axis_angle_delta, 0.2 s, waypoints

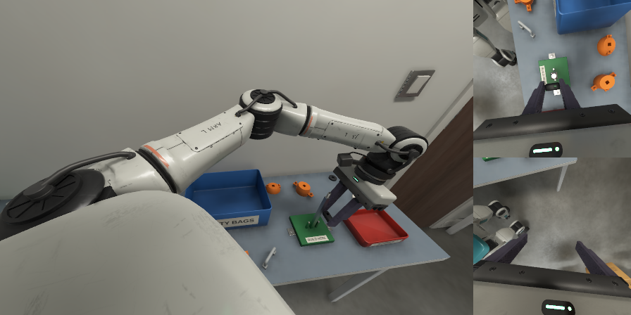R 451 -320 288, 0 0 -100, 63 -77 0, 128. L 507 114 96, -21 13 -97, 51 86 0, 38. Base. Head 52 38. Camera 123 69 525, 48 63 -61, 79 -61 0

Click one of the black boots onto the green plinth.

right position: 0.0 0.0 0.0
left position: 0.0 0.0 -1.1; rotation: -0.26 -0.95 0.16 0.3; gripper: 2.5
base: 0.0 0.0 0.0
